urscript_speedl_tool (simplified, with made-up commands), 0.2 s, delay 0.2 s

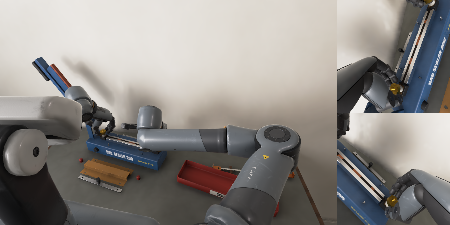R -64 562 633, -1 100 -1, 20 1 98, 28, tips 17 25 123, 26 69 124, 6 69 124, -13 40 66. L -298 563 726, -28 96 9, -74 -15 -66, 28, tips 17 -25 123, 26 -69 125, 6 -69 125, -13 -40 67. Camera 673, -1 55 84, 100 2 0

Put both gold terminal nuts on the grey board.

right: speedl(in_tool([0.002, 0.000, -0.006, -0.11, -0.01, -0.47]), a=5)
right: rq_move(182)
right: set_thumb([0.000, 0.000, 0.000])
right: set_index([0.000, 0.000, 0.000])
right: set_middle([0.000, 0.000, 0.000])
right: set_ring([0.000, 0.000, 0.000])
left: speedl(in_tool([-0.005, 0.005, -0.005, 0.33, 0.32, -0.13]), a=5)
left: rq_move(181)
left: set_thumb([0.000, 0.000, 0.000])
left: set_index([0.000, 0.000, 0.000])
left: set_middle([0.000, 0.000, 0.000])
left: set_ring([0.000, 0.000, 0.000])
